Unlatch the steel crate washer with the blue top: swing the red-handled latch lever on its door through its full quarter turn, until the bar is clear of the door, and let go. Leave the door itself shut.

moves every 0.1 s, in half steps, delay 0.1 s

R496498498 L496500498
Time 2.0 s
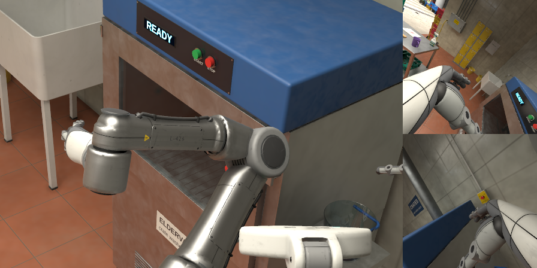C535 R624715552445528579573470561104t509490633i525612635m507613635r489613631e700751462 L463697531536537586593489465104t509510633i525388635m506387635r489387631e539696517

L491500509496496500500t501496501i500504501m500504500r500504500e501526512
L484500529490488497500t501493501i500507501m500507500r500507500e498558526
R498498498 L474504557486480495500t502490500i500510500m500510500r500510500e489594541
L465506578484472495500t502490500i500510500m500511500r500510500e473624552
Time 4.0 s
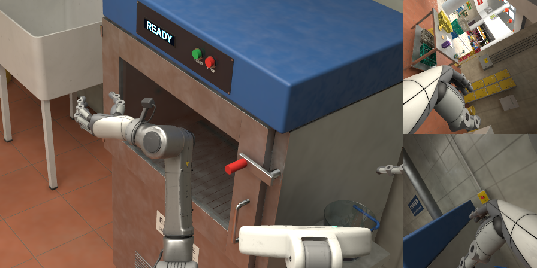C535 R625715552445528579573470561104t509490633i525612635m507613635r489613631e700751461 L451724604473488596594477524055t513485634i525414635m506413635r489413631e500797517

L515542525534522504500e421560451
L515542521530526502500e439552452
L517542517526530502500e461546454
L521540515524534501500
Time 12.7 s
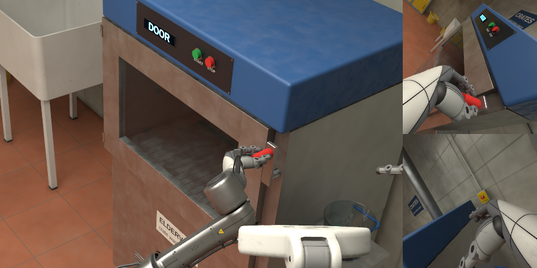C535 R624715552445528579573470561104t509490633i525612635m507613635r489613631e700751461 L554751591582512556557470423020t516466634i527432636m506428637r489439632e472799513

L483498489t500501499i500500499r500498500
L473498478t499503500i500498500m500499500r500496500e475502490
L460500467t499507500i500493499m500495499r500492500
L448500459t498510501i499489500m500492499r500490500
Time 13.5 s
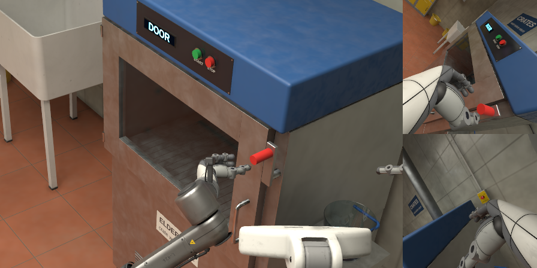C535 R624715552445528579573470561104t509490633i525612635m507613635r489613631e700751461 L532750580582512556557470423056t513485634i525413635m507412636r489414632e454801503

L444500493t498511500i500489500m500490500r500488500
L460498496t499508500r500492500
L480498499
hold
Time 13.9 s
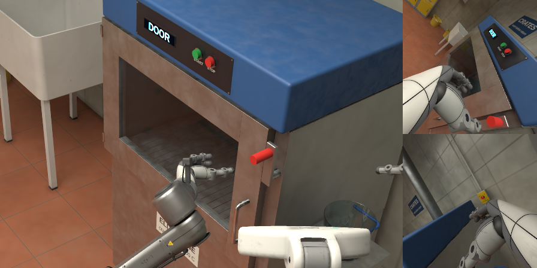C535 R624715552445528579573470561104t509490633i525612635m507613635r489613631e700751461 L525750579582512556557470423074t511494634i525404635m507404636r489404632e447801499

hold
hold
hold
hold
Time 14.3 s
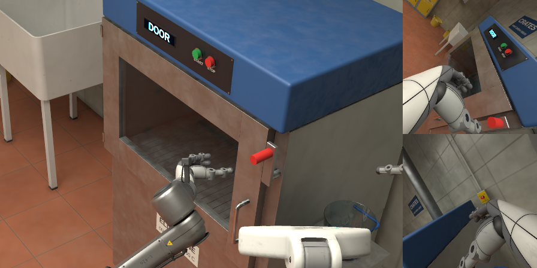C535 R624715552445528579573470561104t509490633i525612635m507613635r489613631e700751461 L525750579582512556557470423074t511494634i525404635m507404636r489404632e447801499

hold
L498498498
hold
hold
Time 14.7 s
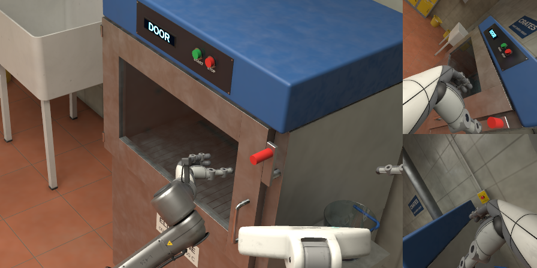C535 R624715552445528579573470561104t509490633i525612635m507613635r489613631e700751461 L525750579582512556557470423074t511494634i525404635m507404636r489404632e447801499

done
